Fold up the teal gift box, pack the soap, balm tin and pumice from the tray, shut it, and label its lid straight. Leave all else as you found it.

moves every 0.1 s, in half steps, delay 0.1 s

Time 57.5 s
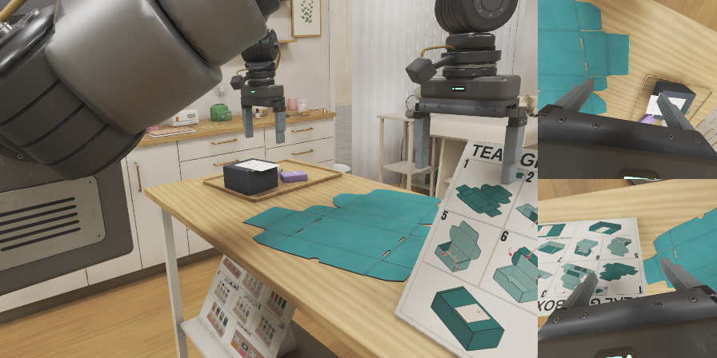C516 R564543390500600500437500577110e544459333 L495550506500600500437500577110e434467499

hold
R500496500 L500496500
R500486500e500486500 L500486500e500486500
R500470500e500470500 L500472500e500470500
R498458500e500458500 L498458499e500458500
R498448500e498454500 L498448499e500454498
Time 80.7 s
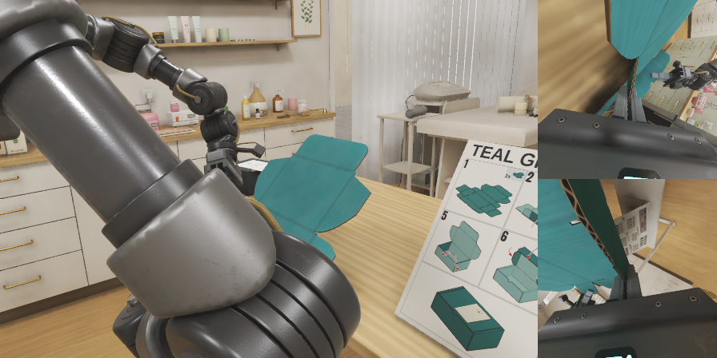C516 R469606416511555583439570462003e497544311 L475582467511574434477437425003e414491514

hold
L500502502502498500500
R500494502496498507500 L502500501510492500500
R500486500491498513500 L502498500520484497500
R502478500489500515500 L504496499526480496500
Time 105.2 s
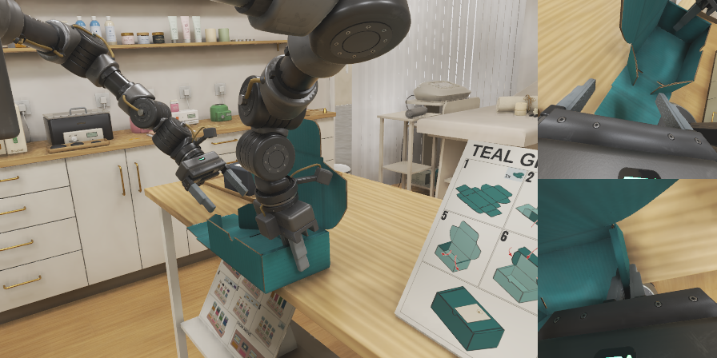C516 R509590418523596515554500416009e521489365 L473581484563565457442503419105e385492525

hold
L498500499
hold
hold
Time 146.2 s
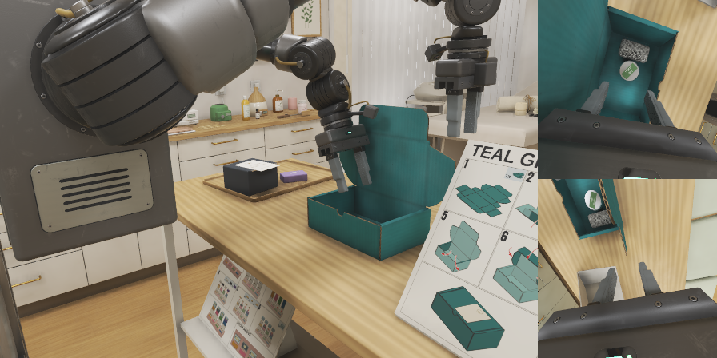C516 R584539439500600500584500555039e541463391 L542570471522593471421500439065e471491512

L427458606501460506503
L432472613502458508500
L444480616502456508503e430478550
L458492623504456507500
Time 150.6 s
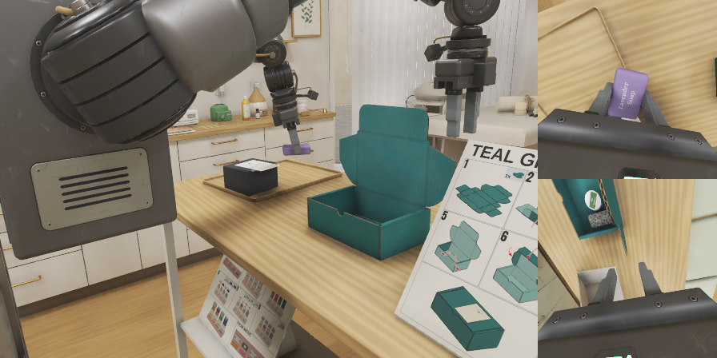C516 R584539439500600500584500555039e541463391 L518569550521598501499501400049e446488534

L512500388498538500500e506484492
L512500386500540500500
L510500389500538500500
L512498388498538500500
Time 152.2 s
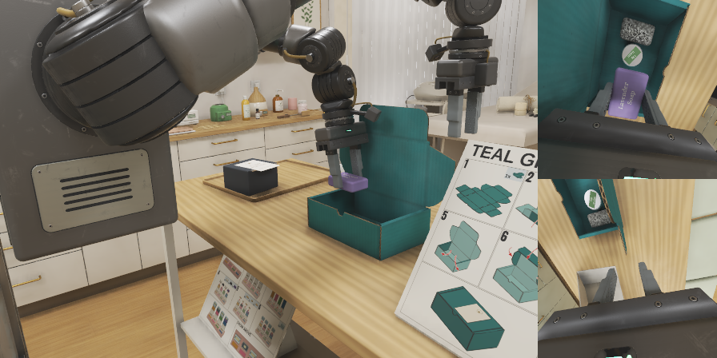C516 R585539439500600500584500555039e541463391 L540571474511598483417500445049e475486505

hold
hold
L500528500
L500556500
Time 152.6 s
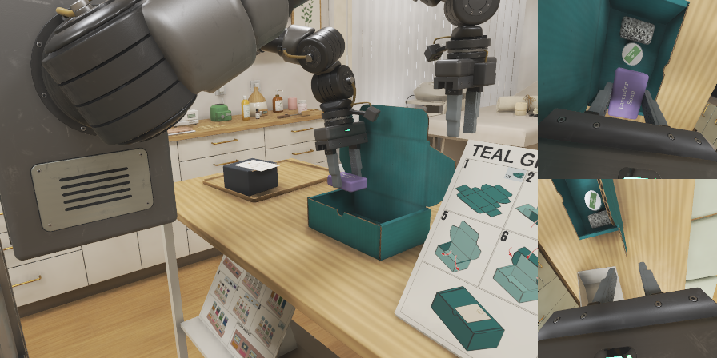C516 R584539439500600500584500555039e541463391 L540571474511598483416500445049e475486505

L499570502
L500566502
L500558500
L500548498
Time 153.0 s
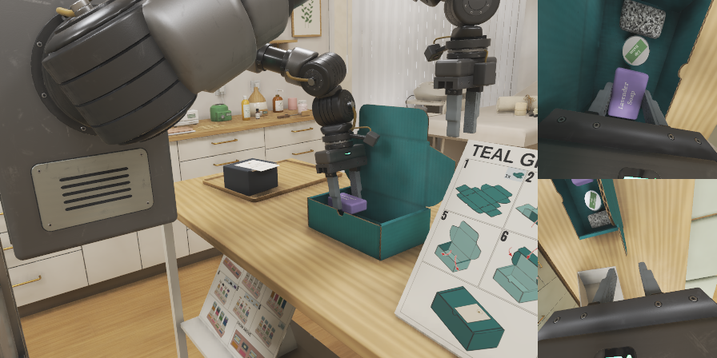C516 R584539439500600500584500555039e541463391 L540586475511598483416500445049e477494505

L500542500
L498538500500500500510
L498522500500500500509
hold
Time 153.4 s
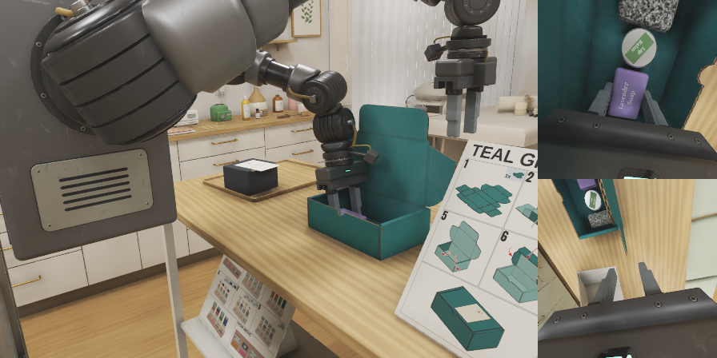C516 R584539439500600500584500555039e541463391 L540594474511598483416500445052e478501504

L500500500
L500494500
L500464500
L500428500
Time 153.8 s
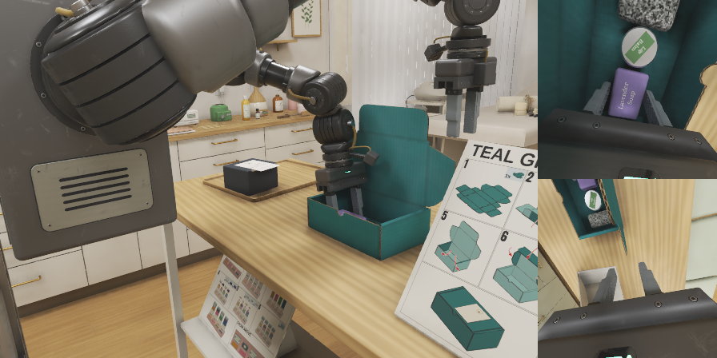C516 R584539439500600500584500555039e541463391 L540593474511598483416500445058e478501504

L499400502
L495390505500500500496
L490388519503500503500
L484394535507500504492
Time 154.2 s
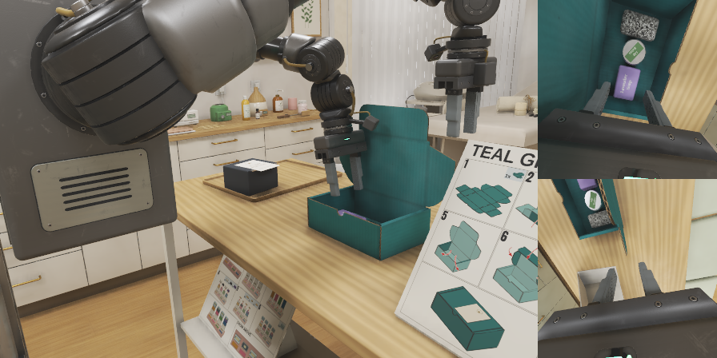C516 R584539439500600500584500555039e541463391 L540576475511598483416500445058e475489506

L478396546510500506500
L476402553510500508495
L485406559513500509500
L501414564513500509494
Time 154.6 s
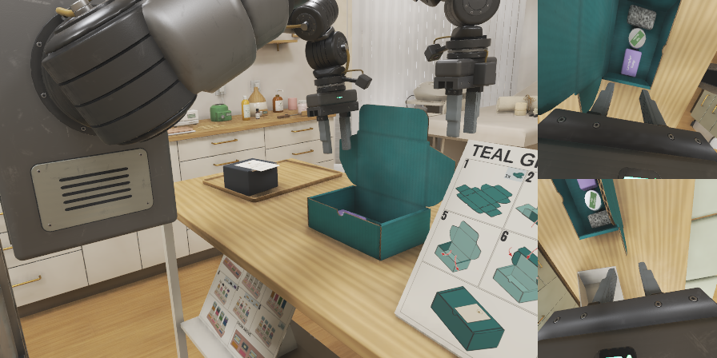C516 R584539439500600500584500555039e541463391 L535552486507599490416500445045e471473506

L528438565513500509500e532460418
L551462568513500511500e558494383
L549474548512502507500e555516396
L529484520
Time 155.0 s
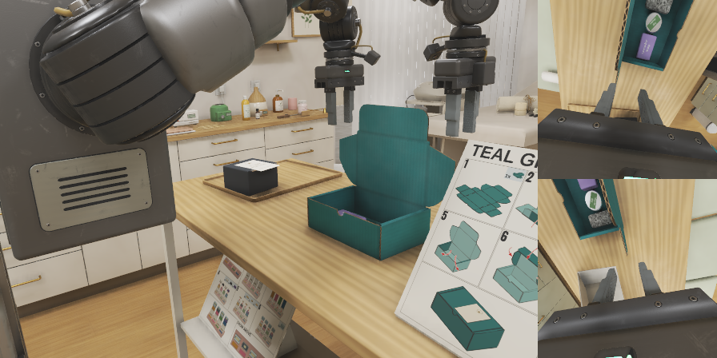C516 R584539439500600500584500555039e541463391 L541540499500600498417499445039e476465491

hold
R495498503500500500500
hold
R500500500
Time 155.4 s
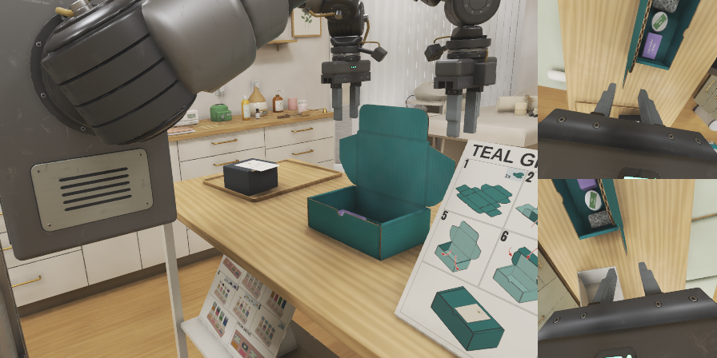C516 R584539439500600500584500555039e541463391 L543539500500600500416500446039e480467483

hold
hold
L500502500
hold
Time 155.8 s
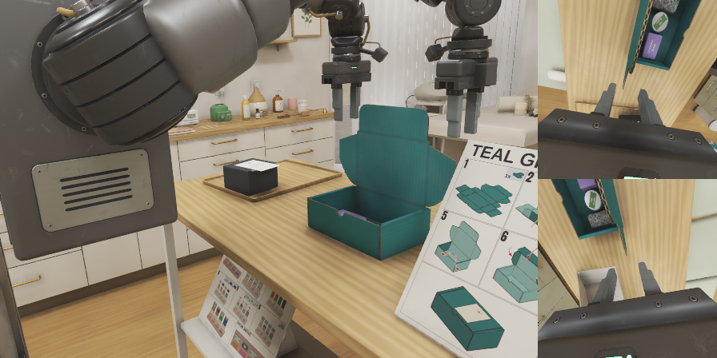C516 R585540439500600500584500555039e541463391 L544539500499600500416500446039e480467483

hold
hold
hold
R493522506500500500496 L500532500500500500494
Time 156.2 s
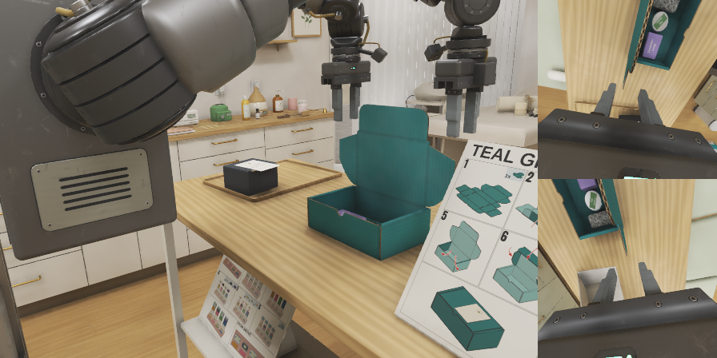C516 R584539439500600500584500555039e541463391 L544539500500600500416500446039e480468483

R487544515500500500492 L500566502500500498488
R484556520 L501584504
R485556522500502500496 L503580505
R484554520 L500550502500502500500
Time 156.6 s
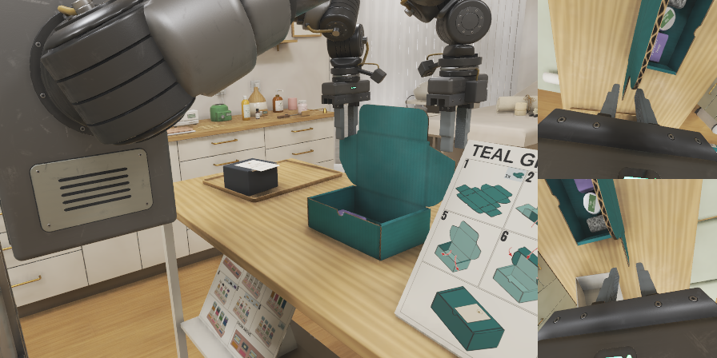C516 R582547441500600500584500555031e543467391 L544550501500600500416500446027e480473488

R485550516500500500473 L500518498500502500473
R490532509
hold
hold
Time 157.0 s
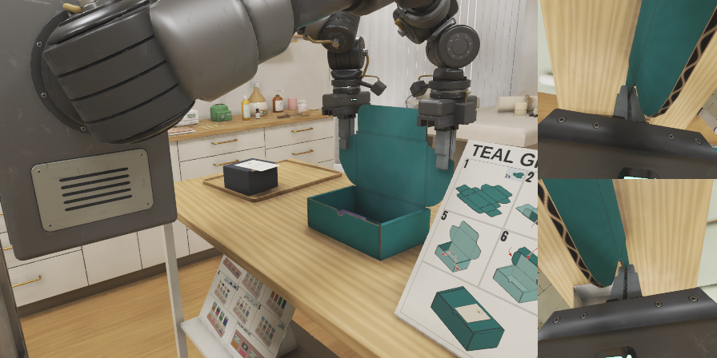C516 R580556445500600500584500554003e544473394 L544557501500600500416500446003e481476490

R496502501500504500500 L500498500500496500500
R491502496502522500500 L493498496502478500500
R484502494501544498500 L487498489501456498500
R480502493503554497500 L484498485501446496500
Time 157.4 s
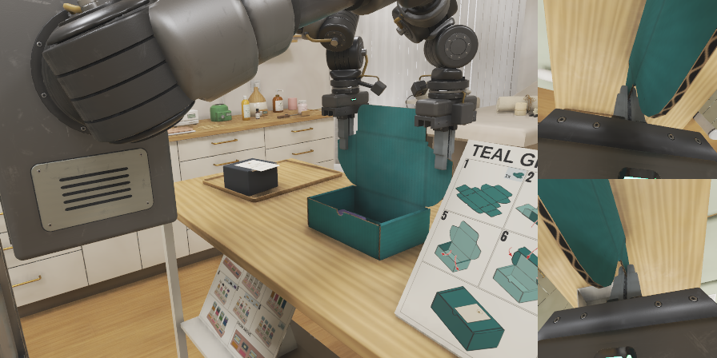C516 R579556444501600500589499545002e545472392 L543557500501600501422501438002e480476491

R478502493503556497500 L486500483499444496500
R478502495504558499500 L488500482499442496500
R479502497506558499500 L490500482499444494500e487492522
R479502499506556499500e510498481 L491500480499444494500e486492518
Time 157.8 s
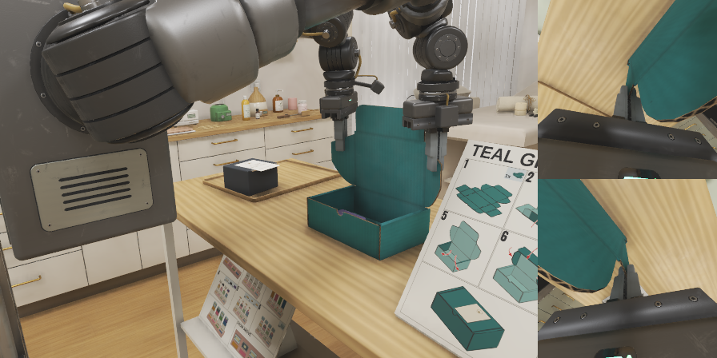C516 R575556443503600502600497506002e548473386 L540557497503600503453504412002e477476497

R480504501506556499500e506496484 L491500480499444494500e489492513
R480504503506558499500 L493500479499444494500e493498512
R481502505506558499500e504500491 L497502480497444495500e494496508
R481504505508556498500e502494491 L499502478498444492500e494494508
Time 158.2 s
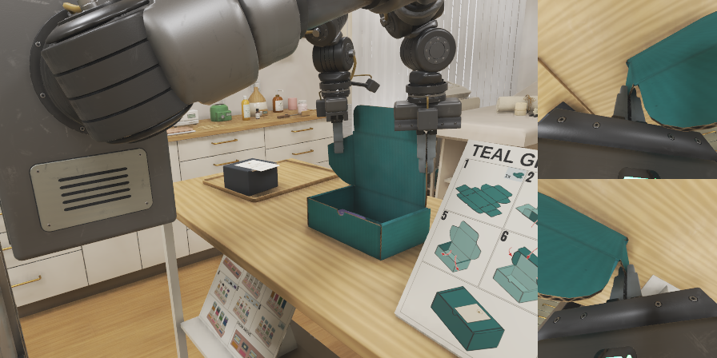C516 R570557443506600504594496466002e550473383 L538557493506600505491505401002e475474500

R479506505509556496500 L496504476499444488500e491496513
R476508504515552492500 L492506475502448483500
R474512502520550487500 L490510476503450477500
R473516500524546482500 L490514474505454470500
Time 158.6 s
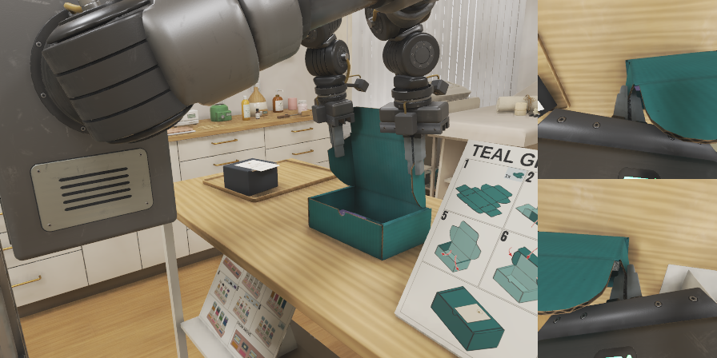C516 R567558444512599508577496436002e551473380 L537558490512599508526505403002e473474503

R471518499527544477500 L488518474508458465500
R470524495531536474500 L484522475509466461500
R471528492532526470500 L482526478514474457500
R475534490532514462500 L479534480520486454500e516504480
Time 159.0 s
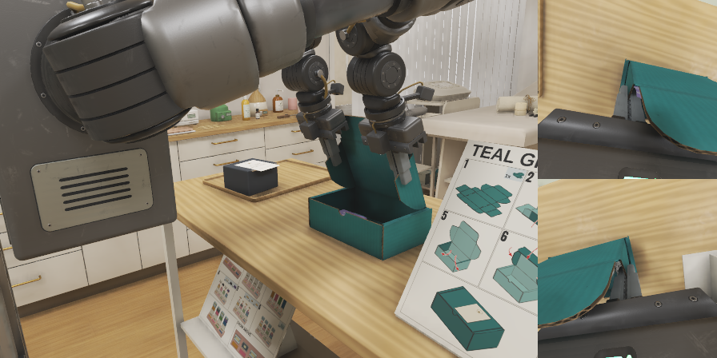C516 R561561444531593520554500416002e554476375 L535561485531593521554501416002e471476508

R478538487531506456500e485514549 L478538485526494453500e532506455
R480542486528502454500e462506591 L479544489528498454500e550520426
R485540489527500457518e438510628 L483542490527500457500e562528397
R491524496518500471500e448512599 L488528495518502471500e547518415
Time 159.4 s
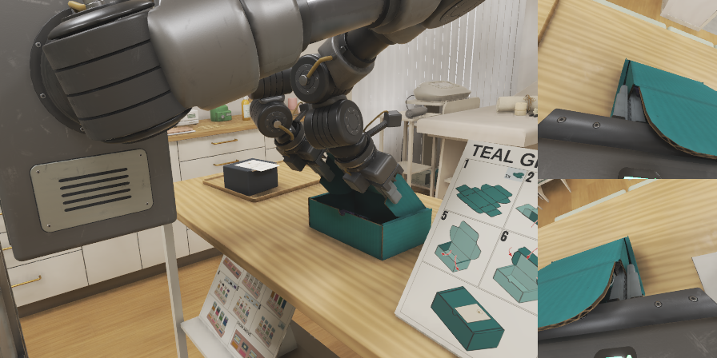C516 R556569441558573537549505413002e552480384 L531569481558573538559495419002e477479499

Re475506543 Le520510462
hold
R498496499
R479480489e466462531
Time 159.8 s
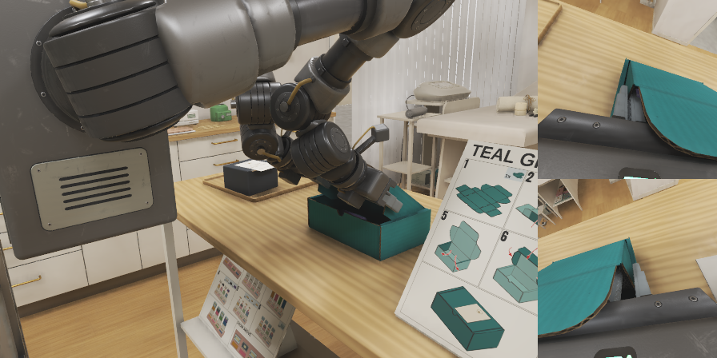C516 R555572440566561543550506414020e545481397 L530572480567561542557494418002e483481488

R459462475e432430558
R451454468e418428563
R460460469498500500500
R494470465492496508500
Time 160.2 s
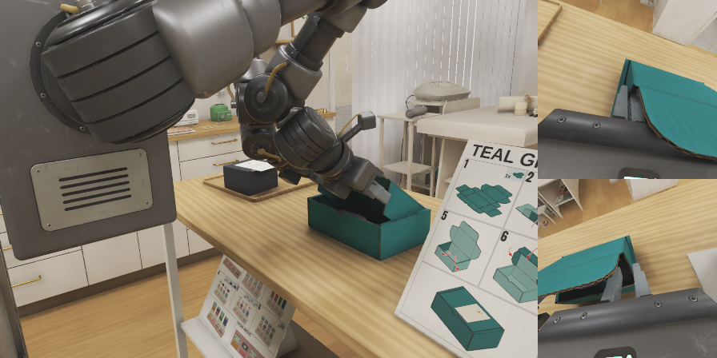C516 R547565436566561543551506414020e534471405 L529572480566562542557495418002e483481488

R527480457488490517500
R547484454487484522495
R554480477485480524500
R557470513482478527500
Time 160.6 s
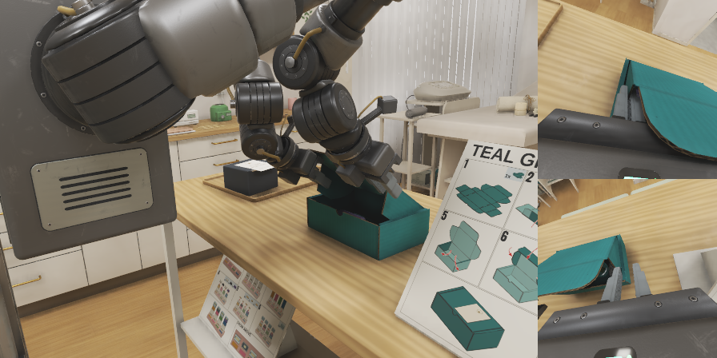C516 R552561427555572542556505417018e547465382 L530572480566562542557495418002e483481489

R552462545480476529496 L499500502
R542468570479474532500e506498464
R523482587479474534497e493498530
R497500599479474532500
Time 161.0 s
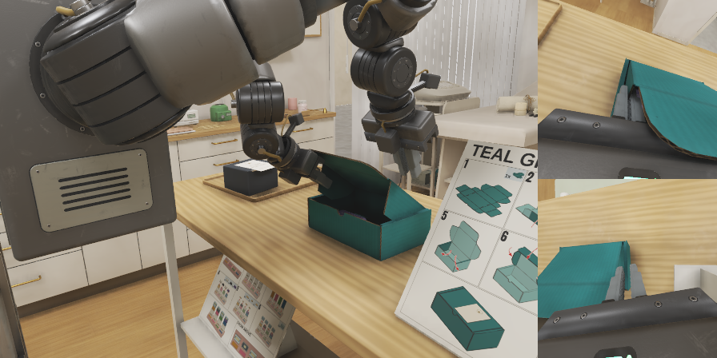C516 R562554437531587537568507427007e555467358 L530572480566562542557495418002e483481489

R473516603480476529494
R462524606482478529500
R460530592483480525500
R461540552490488517500
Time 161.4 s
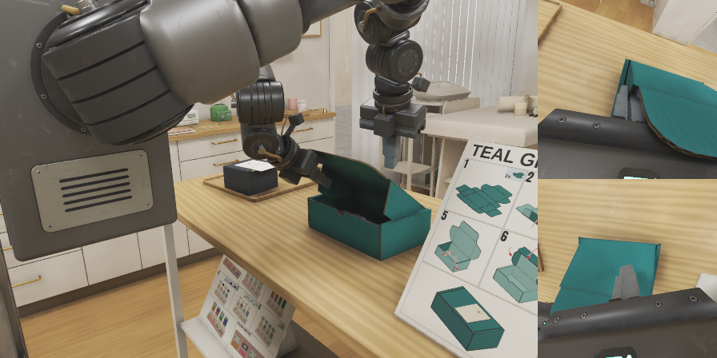C516 R557558458506596527578513438000e551470378 L530572480566562542557495418002e483481489

R465542517494494508500
R481526496
hold
hold
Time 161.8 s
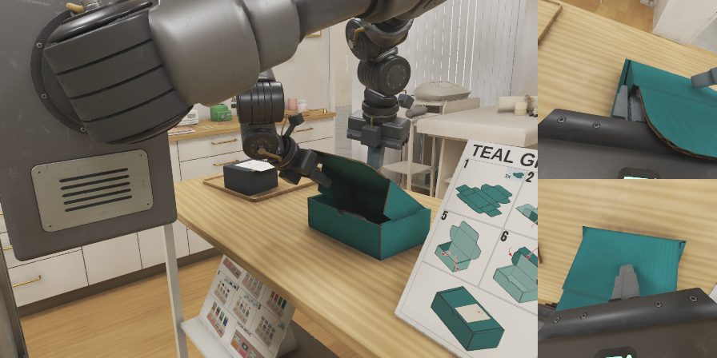C516 R551564463499597523580515441000e548476388 L530572480566562543557495418002e483481489

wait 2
R500500500
hold
R499498502
hold
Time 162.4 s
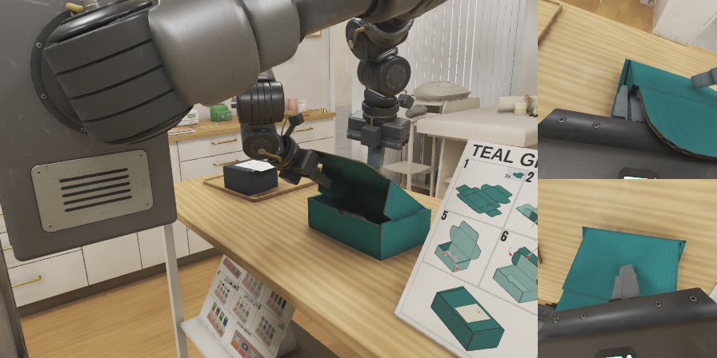C516 R551564463499597523580515441000e548476388 L530572480566562543557495418002e483481489

hold
R500500500
hold
L500500500500500500518
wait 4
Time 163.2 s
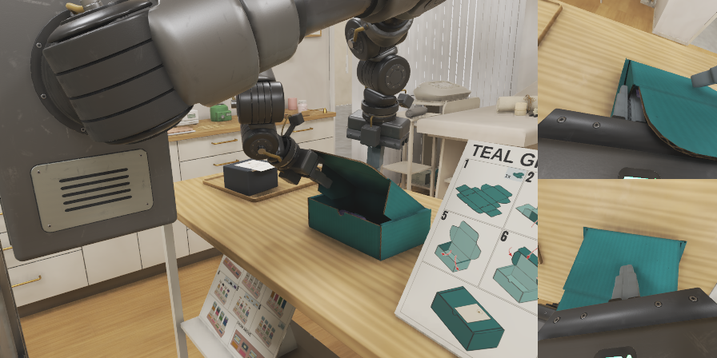C516 R551564463499597523580515441000e548475388 L530572480566562543557495418002e483481489

hold
hold
hold
L493494496e503490487
L475476483e505458453
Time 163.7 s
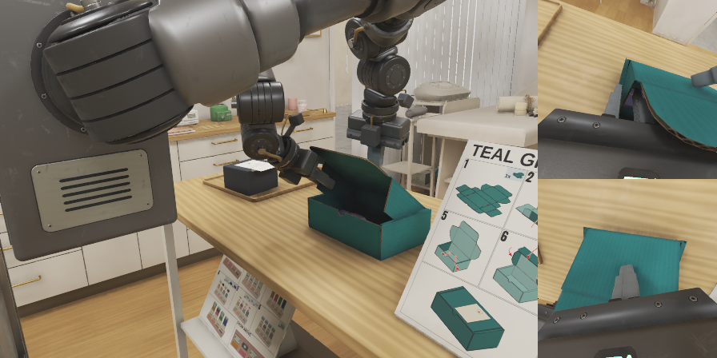C516 R551564463499597523580515441000e548475388 L530572480566562543557495418020e483481489

L459460473e505430419
L451454468e500428416
L456460478494500499504e490442451
L467478500474502502500e461452559
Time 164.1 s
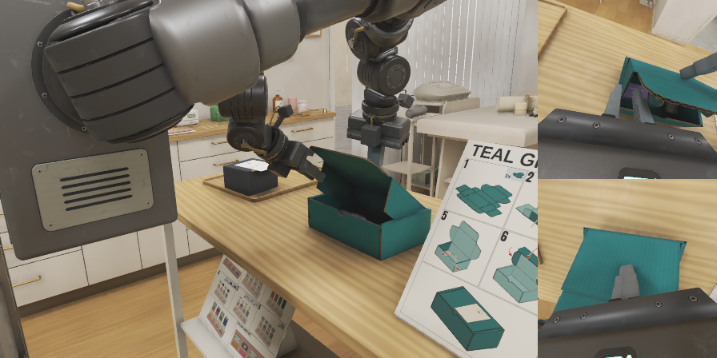C516 R551564463499597523580515441000e548475388 L523566476567562542557495418020e483470476

L476494520455504502500
L481498531445506503504e387500723
L481496531445508501500e357530728
L479490526443508501500e334558710
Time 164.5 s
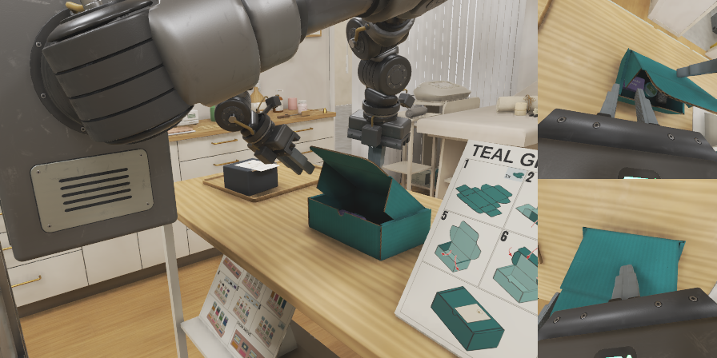C516 R551564463499597523580515441000e548475388 L517563478566571524556475421028e471464500

L482488519438508500504e323582680
L486486518430510500500
L493486514424512500504
L500484508422512500500
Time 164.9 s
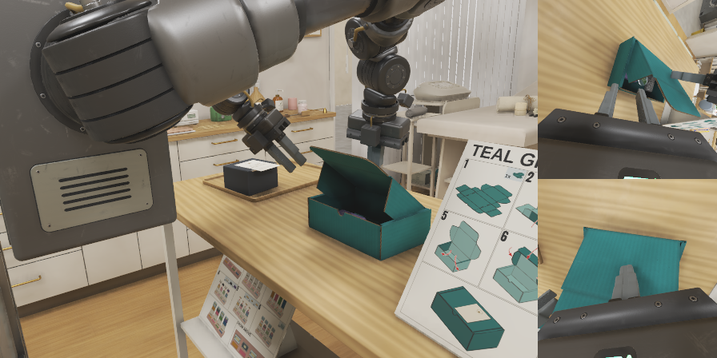C516 R551564463499597523580515441000e548475388 L513561482565575488553444436032e437478536

L505484503420512501505
L506484501420510501500e438576525
L506484501422510500504
L505482503422510500500
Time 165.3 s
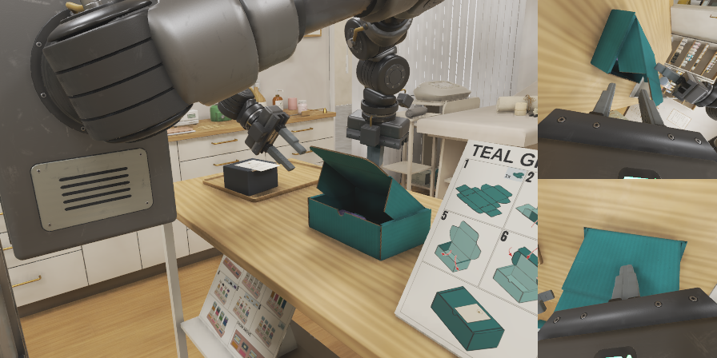C516 R551564463499597523580515441000e548475388 L514558482562557445550418472041e418495546

L503482505420510501504
L504480507420510501500
L511482493433508502500
L526488469453506501500
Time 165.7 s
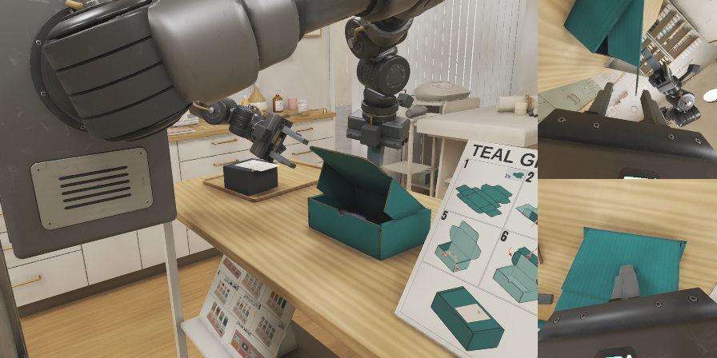C516 R551564463499597523580515441000e548475388 L514554483556519420551415516049e415513547

L540492443473502500495
L547498429e558530478
L539500441498500499460e550510484
L519500469500500500460
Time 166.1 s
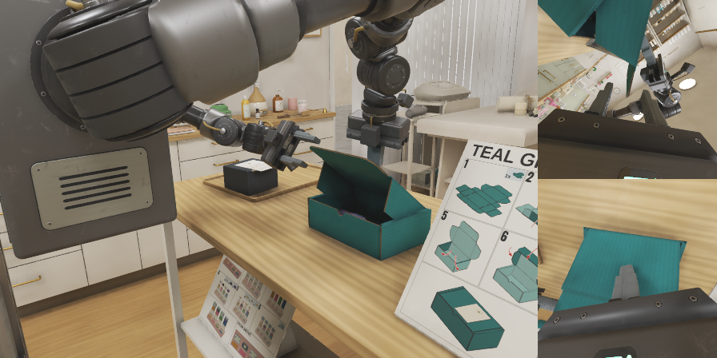C516 R551564463499597523580515441000e548475388 L521552473554500416552421533049e423525543

L504500493500500500466
hold
L498500500
hold
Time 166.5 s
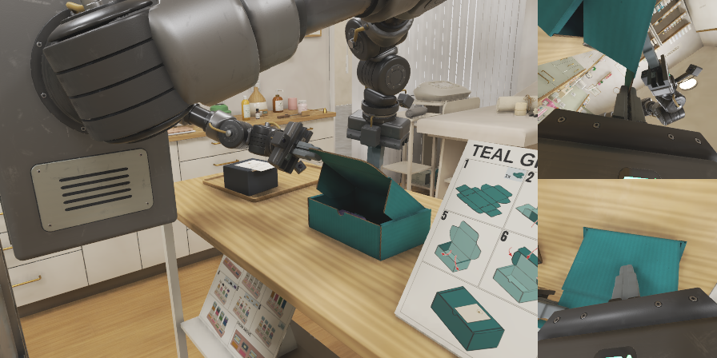C516 R551564463499597523580515441000e548475388 L524552469554500416552421533002e427525541

hold
hold
hold
hold
L496508499512500481500
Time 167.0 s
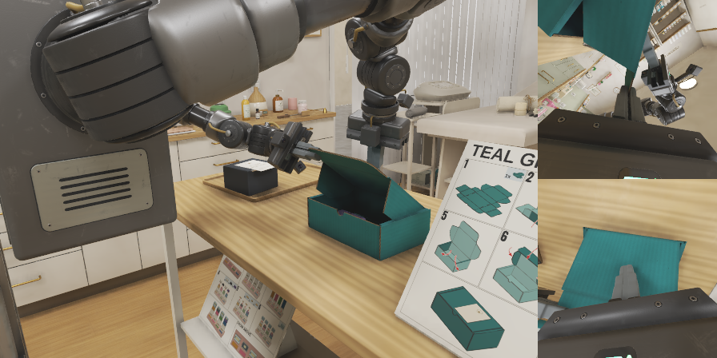C516 R551564463499597523580515441000e548475388 L524552469554500416552421533002e427525541

L493514496524500463500
L493518496530498454500
L495518497532498451500
L496518499533500451500
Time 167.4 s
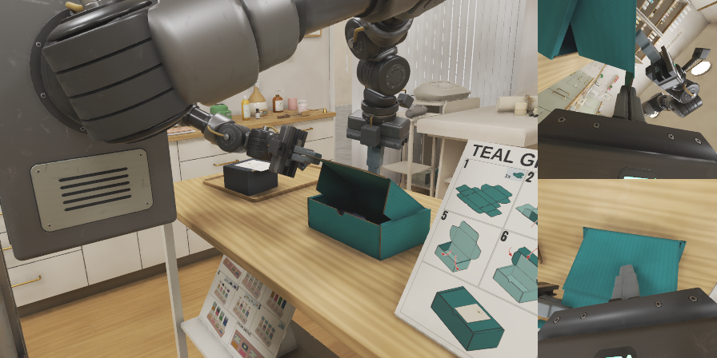C516 R551564463499597523580515441000e548475388 L523555469554500416530407520002e427525541

L498516499532500451500
L500516500532500451500e512496497
L500518500532500451500e514494497
L502518501532500451500
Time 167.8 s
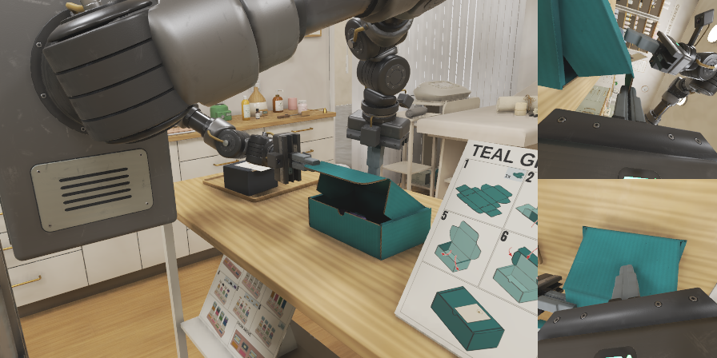C516 R551564463499597523580515441000e548475388 L522559469554500416496400498002e428525541

L504518501532500451500
L505516503532500451500
L507516504532500451500
L507516504533500449500
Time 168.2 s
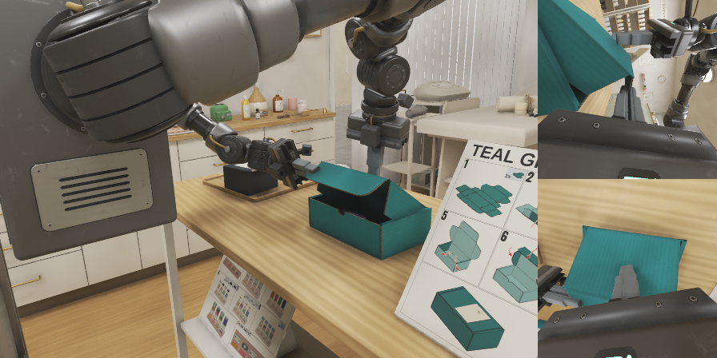C516 R551564463499597523580515441000e548475388 L523562469554500416467408479002e431526540

L507514504530500454500
hold
L502500500501500498500
L497492497487500522500
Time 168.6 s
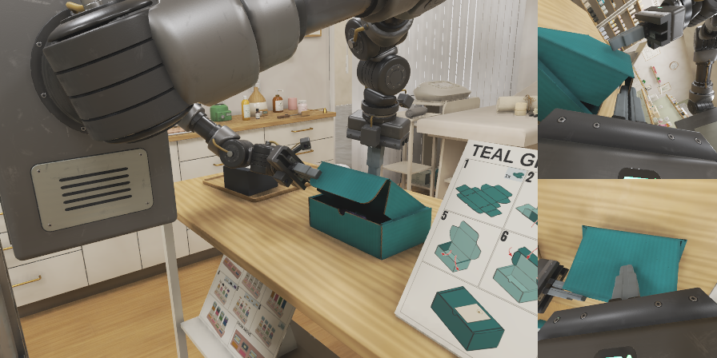C516 R551564463499597523580515441000e548475388 L524564470554500416443426464002e433526539

L493486496474500539500e493496504
L490484494470500546500
L490482494470500546522
L495486495474500539500
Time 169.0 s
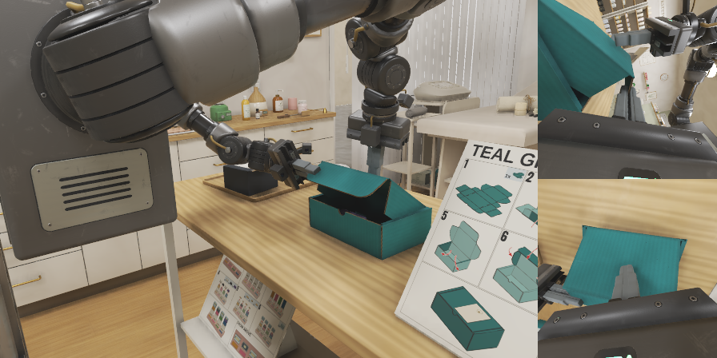C516 R551564463499597523580515441000e548475388 L523562469554500416466409478002e431525540

L493490504482500527500
L475492535488500519500
L457492562492498516510
L458482557492484525500
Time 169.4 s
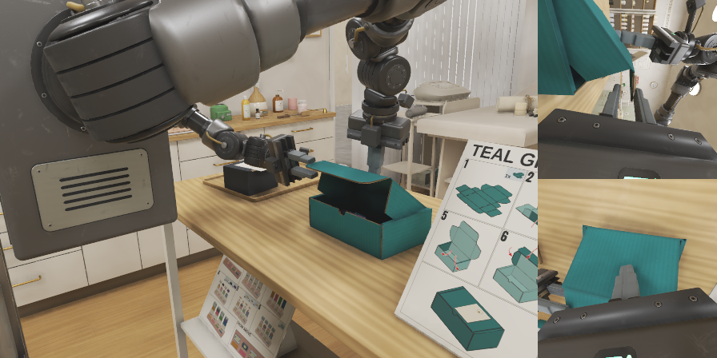C516 R551564463499597523580515441000e548475388 L520560473554501416485402490029e427525541

L473470531492468537506e432450526
L488460503495458547500
L498456484496452552506
L509460469497450554500
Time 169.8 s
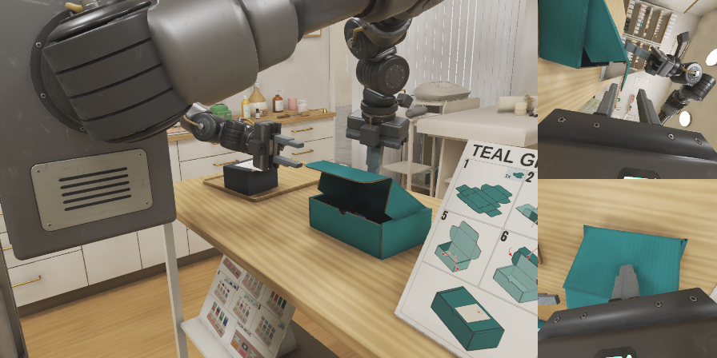C516 R551564463499597523580514441000e548475388 L515553479571514431515401495040e413516547

L518470463497450554505
Re500500500 L535482450496452550500e594420482
L553490438497454548505e644402455
L563496427497456546500e671374422
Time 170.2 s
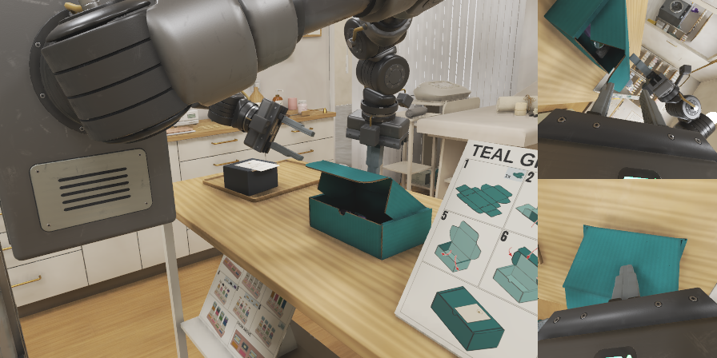C516 R551564463499597523580514441000e548475388 L519548469580541456549414510051e420502546

L559494430498458544500e667364392
L537496456499470529500e609404412
Le542454459
R495500503500500500500
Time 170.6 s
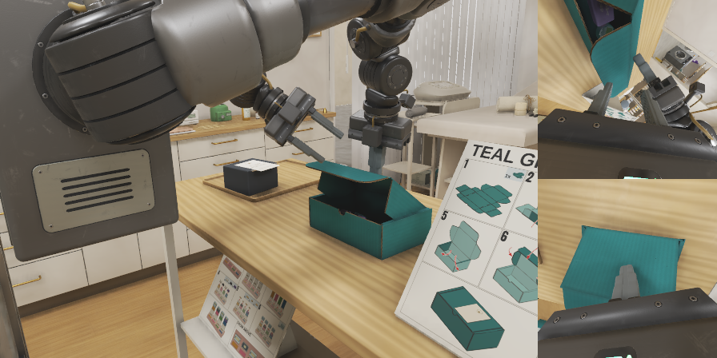C516 R552564462499597524580515441000e548475388 L530547457576560475565428524051e450479529

hold
hold
hold
L502500493
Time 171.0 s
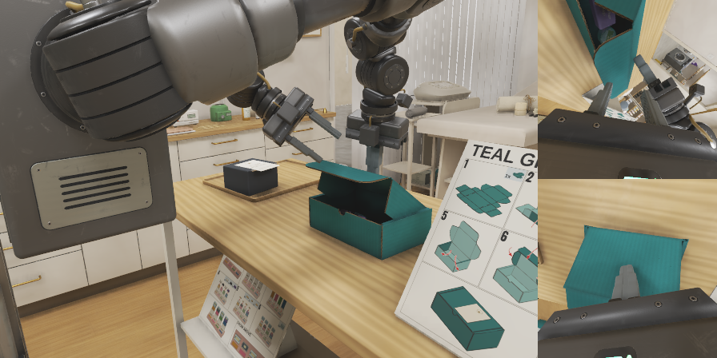C516 R551564463499597523580515441000e548475388 L529547459576560475565428525051e451477528

L501498494
L500498498
hold
hold
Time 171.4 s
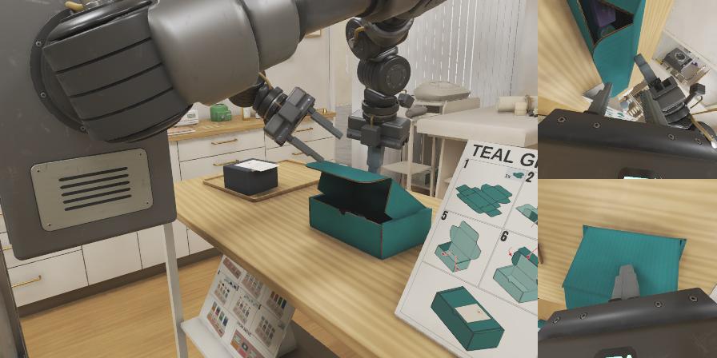C516 R551564463499597523580515441000e548475388 L529547458576560475565428525051e451477528

hold
L505514503
L510530508
L511538510
